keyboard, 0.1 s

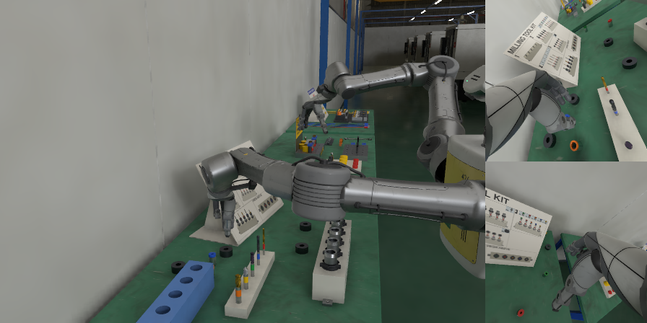R 260 297 1610, 1 100 0, -59 0 80, 104, tips 9 -10 133, 25 112 135, 7 113 135, -11 113 131. L -53 494 1139, 2 100 0, 5 0 -100, 36, tips 14 -25 134, 26 -77 135, 7 -77 135, -11 -44 71. Base. Camera 627, -1 25 97, 100 2 0

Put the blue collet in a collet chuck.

L> a13 f14 w6 q4 x1
